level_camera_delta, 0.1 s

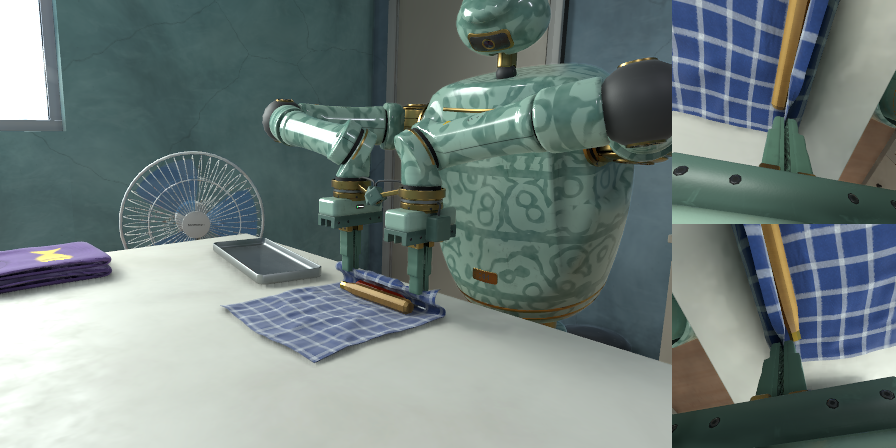R 28 238 917, 0 100 0, -79 0 -62, 3. L 131 237 785, 1 100 0, 78 -1 62, 3. Base. Camera 288, 0 18 98, 100 -1 0

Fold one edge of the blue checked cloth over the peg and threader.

R486507489500500500503 L485507489500500500502 B500500500
